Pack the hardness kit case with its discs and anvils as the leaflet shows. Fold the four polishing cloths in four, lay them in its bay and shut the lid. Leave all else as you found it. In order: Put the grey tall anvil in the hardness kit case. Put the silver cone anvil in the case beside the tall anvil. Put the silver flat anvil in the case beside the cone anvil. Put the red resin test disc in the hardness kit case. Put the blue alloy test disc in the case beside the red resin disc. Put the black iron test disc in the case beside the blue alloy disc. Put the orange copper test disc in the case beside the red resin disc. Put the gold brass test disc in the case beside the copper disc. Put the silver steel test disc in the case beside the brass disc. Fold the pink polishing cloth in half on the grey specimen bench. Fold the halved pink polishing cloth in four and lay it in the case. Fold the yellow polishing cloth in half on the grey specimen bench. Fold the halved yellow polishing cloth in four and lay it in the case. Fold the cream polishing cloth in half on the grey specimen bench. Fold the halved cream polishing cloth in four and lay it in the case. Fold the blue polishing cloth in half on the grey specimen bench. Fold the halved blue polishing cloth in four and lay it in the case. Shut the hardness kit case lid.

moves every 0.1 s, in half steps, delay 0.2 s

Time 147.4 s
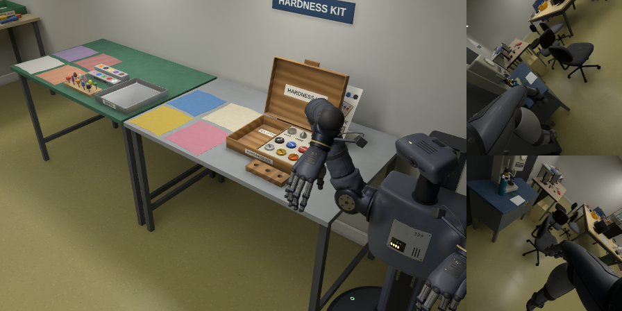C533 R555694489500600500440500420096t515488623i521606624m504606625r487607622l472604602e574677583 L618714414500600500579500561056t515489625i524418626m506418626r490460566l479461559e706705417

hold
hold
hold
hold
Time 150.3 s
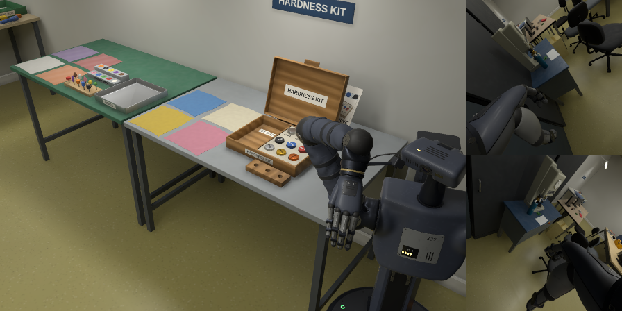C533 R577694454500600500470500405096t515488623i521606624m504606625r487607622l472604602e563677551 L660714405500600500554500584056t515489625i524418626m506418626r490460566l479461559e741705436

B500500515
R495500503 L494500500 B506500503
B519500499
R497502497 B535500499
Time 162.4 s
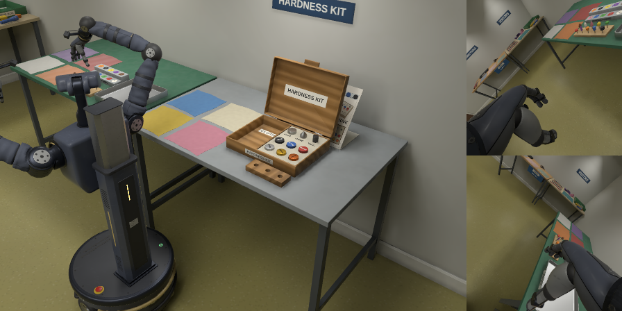C533 R311695754500600500423500564096t515488623i521606624m504606625r487607622l472604602e406677730 L233714696500600500557500418056t515489625i524418626m506418626r490460566l479461559e233705606

B504500499
B499500495
B499500489
B500500482
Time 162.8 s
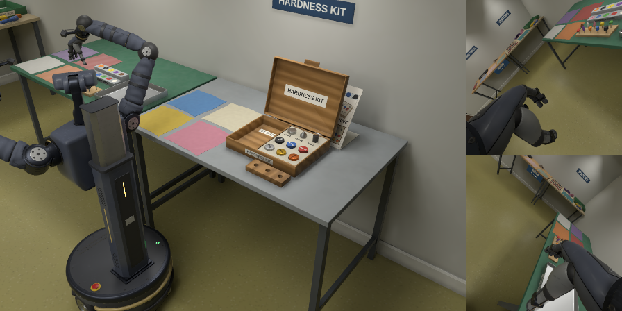C533 R308695757500600500424500565096t515488623i521606624m504606625r487607622l472604602e401677734 L230714699500600500557500418056t515489625i524418626m506418626r490460566l479461559e228705610

B500500475
B500500467
R504500499 L502498501 B500500461
L504498501 B500500455
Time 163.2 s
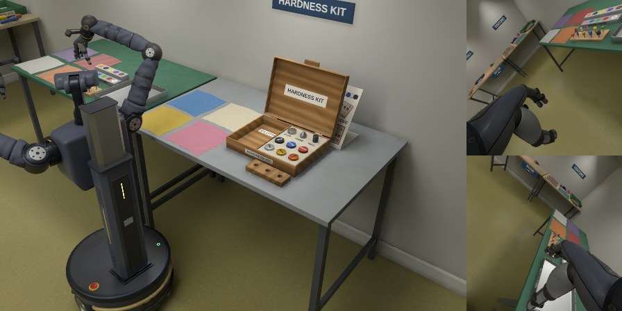C533 R315694759500600500428500569096t515488623i521606624m504606625r487607622l472604602e406677731 L234714706500600500551500414056t515489625i524418626m506418626r490460566l479461559e227705616

B500500449
B500500443
B500500439
R502498501 L502500501 B500500434
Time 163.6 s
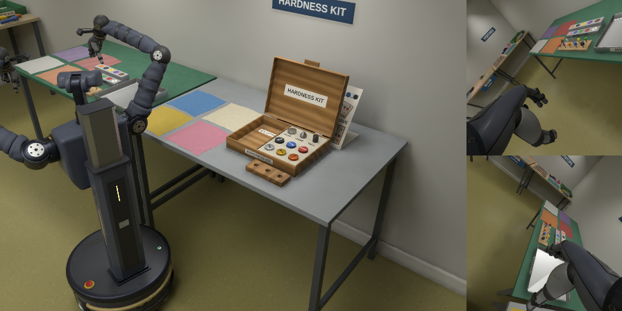C533 R335695763500600500441500580096t515488623i521606624m504606625r487607622l472604602e420677719 L246714725500600500536500407056t515489625i524418626m506418626r490460566l479461559e223705639

B500500430
B500500426
B501500424
R501500498 B501500421
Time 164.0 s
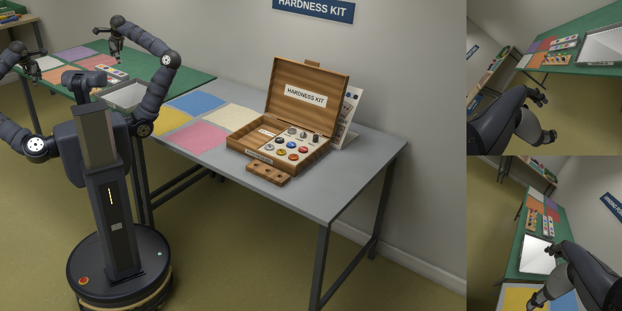C533 R356694764500600500456500590096t515488623i521606624m504606625r487607622l472604602e430677707 L262714742500600500519500402056t515489625i524418626m506418626r490460566l479461559e223705659

B500500418
B500500417
B500500416
B500500416
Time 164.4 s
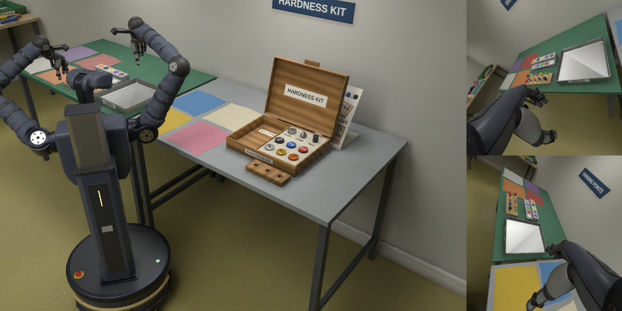C533 R384694759500600500479500598096t515488623i521606624m504606625r487607622l472604602e442677687 L287714761500600500494500400056t515489625i524418626m506418626r490460566l479461559e230705688

R500500500 B500500415
B500500416
B500500418
B500500420
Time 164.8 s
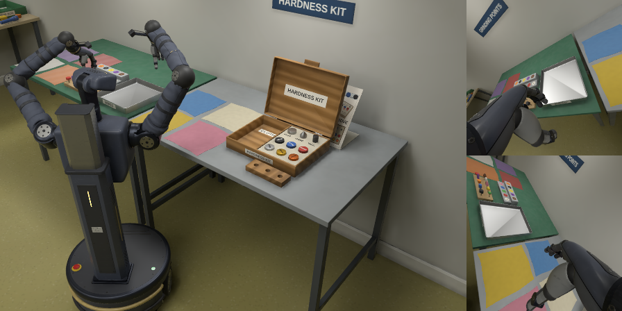C533 R411694746500600500505500600096t515488623i521606624m504606625r487607622l472604602e449677662 L318714773500600500469500405056t515489625i524418626m506418626r490460566l479461559e244705717

B500500423
B500500426
B501500429
B501500433
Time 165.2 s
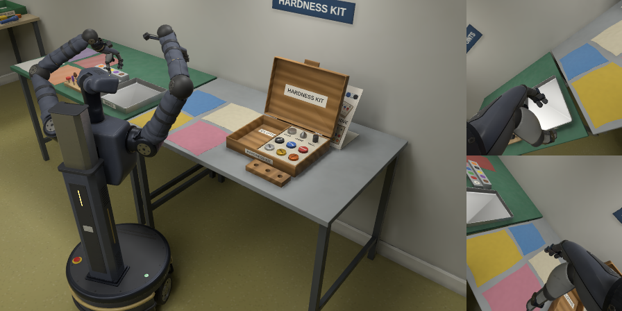C533 R435694726500600500531500595096t515488623i521606624m504606625r487607622l472604602e449677631 L352714776500600500445500416056t515489625i524418626m506418626r490460566l479461559e269705745

B500500438
B500500443
B500500448
B500500454
